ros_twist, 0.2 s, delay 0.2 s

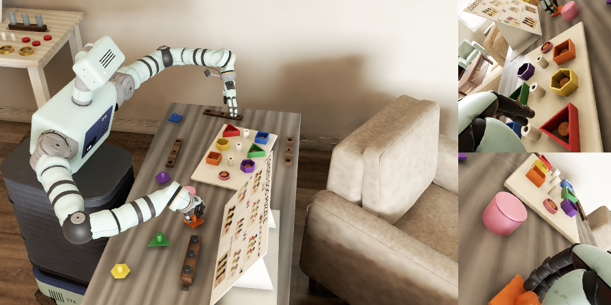R 565 -131 29, 0 0 -100, 30 95 -1, 21, tips 13 22 104, 18 56 105, 3 56 106. L 503 425 107, 0 -1 -100, -61 79 0, 81, tips 13 10 103, 18 -89 104, 3 -89 105. Base. Camera 1057 -1238 1260, -25 74 -62, 95 32 1

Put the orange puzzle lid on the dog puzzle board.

right_twist: {linear: {x: 0.000, y: 0.000, z: 0.000}, angular: {x: 0.00, y: 0.00, z: 0.00}}
right_gripper: {position: 0.006}
right_thumb: {thumb_x: 0.000, thumb_y: 0.012, thumb_z: 0.000}
right_index: {index_x: 0.000, index_y: -0.016, index_z: 0.000}
right_middle: {middle_x: 0.000, middle_y: -0.019, middle_z: 0.000}
left_twist: {linear: {x: 0.000, y: 0.000, z: 0.000}, angular: {x: 0.00, y: 0.00, z: 0.00}}
left_gripper: {position: 0.080}
left_thumb: {thumb_x: 0.000, thumb_y: 0.000, thumb_z: 0.000}
left_index: {index_x: 0.000, index_y: 0.000, index_z: 0.000}
left_middle: {middle_x: 0.000, middle_y: 0.000, middle_z: 0.000}
cmd_vel: {linear: {x: 0.000, y: 0.000}, angular: {z: 0.00}}
